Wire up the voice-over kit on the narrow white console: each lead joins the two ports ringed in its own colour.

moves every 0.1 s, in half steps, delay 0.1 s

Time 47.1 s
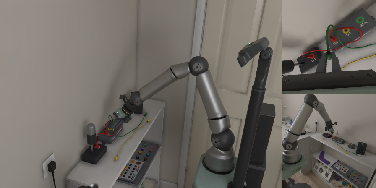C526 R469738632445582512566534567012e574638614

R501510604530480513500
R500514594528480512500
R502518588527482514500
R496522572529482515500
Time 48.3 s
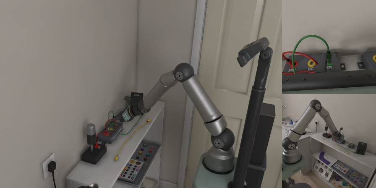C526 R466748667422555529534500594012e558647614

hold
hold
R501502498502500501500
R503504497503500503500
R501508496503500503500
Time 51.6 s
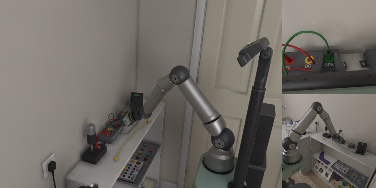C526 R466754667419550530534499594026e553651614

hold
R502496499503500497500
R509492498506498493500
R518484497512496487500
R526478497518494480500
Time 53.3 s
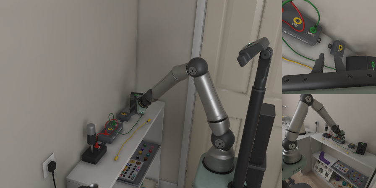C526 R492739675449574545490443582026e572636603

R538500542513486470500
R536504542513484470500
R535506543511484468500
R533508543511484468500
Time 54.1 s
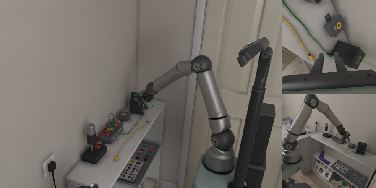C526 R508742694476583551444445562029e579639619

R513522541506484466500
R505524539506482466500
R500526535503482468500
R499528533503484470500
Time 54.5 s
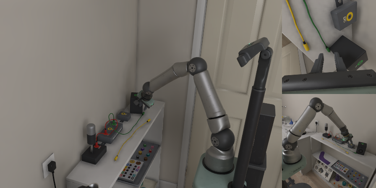C526 R511747703490585552424460550029e575645627

R498528529501482469500
R498526522501482467500
R499524518501482469500
R498522514498484470500
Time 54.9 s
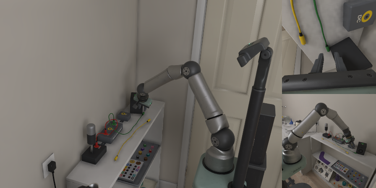C526 R510753709504585553410480539029e569653634

R501516511497488474500
R498512506499490483500
R499506502499494489500
hold
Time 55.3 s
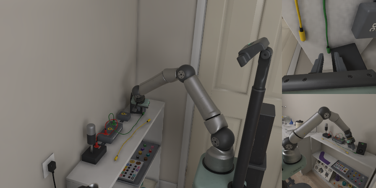C526 R510757711514584552404498529029e564659637

hold
hold
R501504504502498501492
R502512507
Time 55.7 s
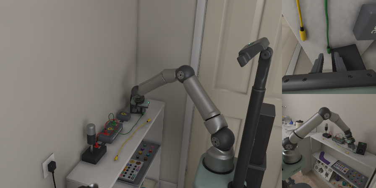C526 R510757711516584552404500528029e563659637

R504518507
R502522507499500502500
R501524504
R502526501
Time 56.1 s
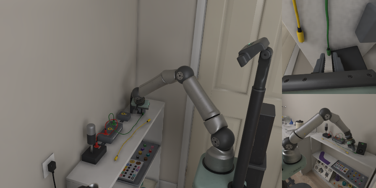C526 R511761713515584553404500527021e563661639

R500522500
R500516500
R500510500
R500506500e502504507
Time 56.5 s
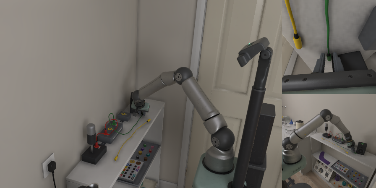C526 R511765713514584553404499527021e562663640

hold
hold
hold
R500500500500500500479
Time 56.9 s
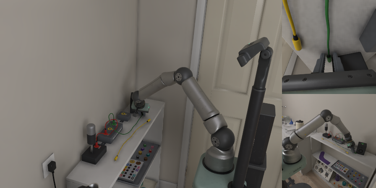C526 R511766713515584553404499528021e562663640

hold
hold
hold
R504502499
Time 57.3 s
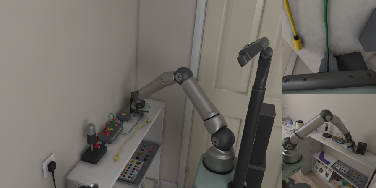C526 R511766713515584553404499527003e562663640

R511498497
R518496495
R526496491
R527500491
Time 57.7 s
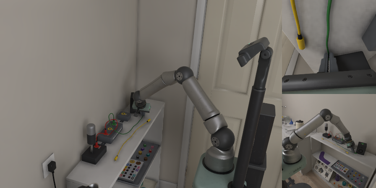C526 R513765713515584553404499527003e563662640

R521504493
R512506495500500500524
R507504498
hold
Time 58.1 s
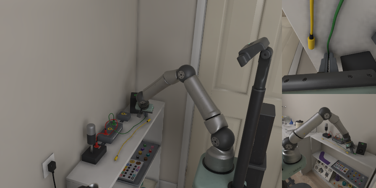C526 R517766711514584553404499527003e565659638

hold
R501498504
R503492511
R504490516
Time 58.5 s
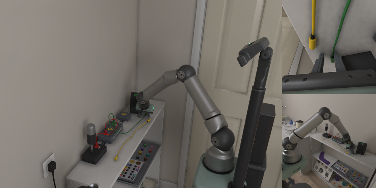C526 R518766711514584553404499527027e565659638

R505492518
R504498514
hold
R500500500500502500500
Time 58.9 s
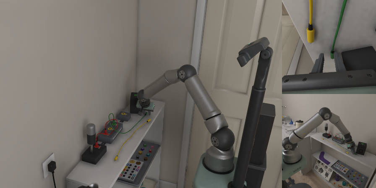C526 R519764715514584553404499527027e566659640

hold
hold
R493498502502500499500
R486498506505500497495
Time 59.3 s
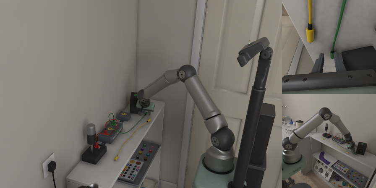C526 R519764715515584552404499528027e566659640

R488500507507500496500
R495502509509500496500
R499504510507500498500
R503508511505500497500
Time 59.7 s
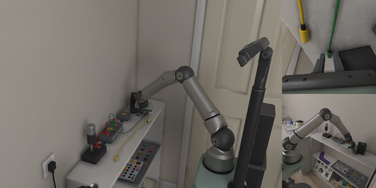C526 R517764716517581557404500528022e563661639

R504508509
R501506504
R499504502502500501500
R500502500
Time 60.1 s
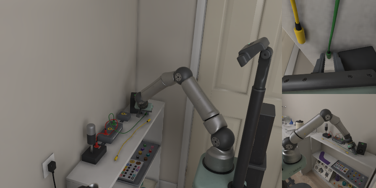C526 R517766718518579559404501528022e561662639

hold
hold
R500500500500500500479
hold
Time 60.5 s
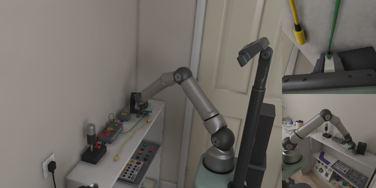C526 R517766718518579559404500528022e561663639

hold
hold
hold
R500496500500504506500
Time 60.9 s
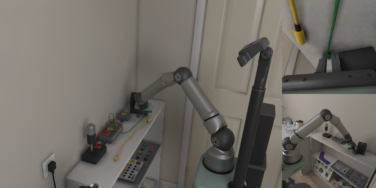C526 R517766718518579559404500528012e561663639

R501490498501506513500
R502484499498510520500
R507480498498512529500
R509474496499514533500
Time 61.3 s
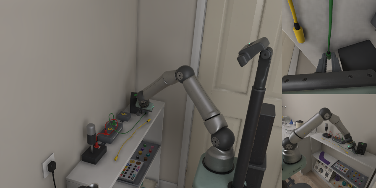C526 R517763718511581558407489534012e564660638

R510468493497516532500
R512466493494516534500
R512464493494516534500
R512462493493516533500
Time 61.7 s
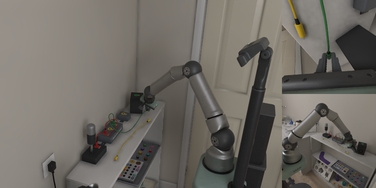C526 R520756717497583555417467545012e572652636

R512460493491516533500
R509456498491518533500
R501456502491518533500
R494456505489516532500
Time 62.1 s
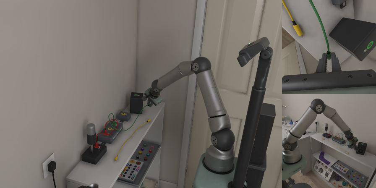C526 R522747716483584551435451558012e582645633

R491454510487516532500
R486456513487516532500
R481458515485516531500
R479460517485516529500
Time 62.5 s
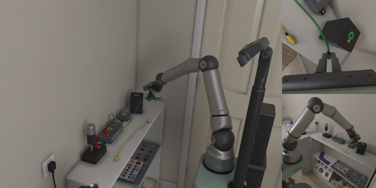C526 R520737718468583546456444571012e592644634

R478464519483516529500
R476468518481514530500
R477472521481514530500
R476476520482516528500
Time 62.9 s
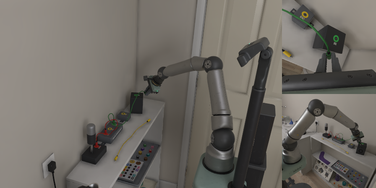C526 R515729722455580539478448582012e599646639

R472480519480516527500
R471486521478514527500
R473492521478512527500e521540542
R472496519478512527500
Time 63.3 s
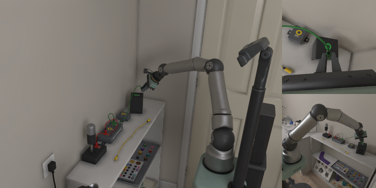C526 R508725726443576532497459591012e603652646

R472502517476514526500
R473508515474514526500
R476510512474512524500
R483512510475510522500
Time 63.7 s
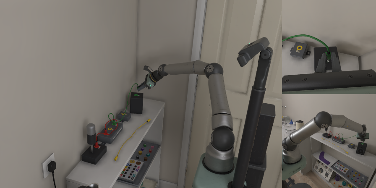C526 R502726730432569524514479597012e606661655

R484512504476508520500
R489512503481508515500
R493508502487506511500
hold
